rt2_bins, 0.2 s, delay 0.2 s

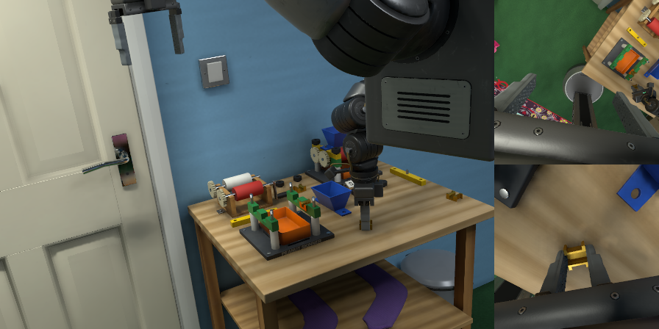R 388 -205 15, 0 0 -100, 52 -85 0, 27. L 556 226 518, 0 0 -100, 0 -100 0, 110. Base. Camera -236 743 611, 70 -63 -34, -70 -71 -12

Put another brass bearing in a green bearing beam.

0 130 129 144 128 128 114 211 128 128 128 128 128 128 0 128 128 128
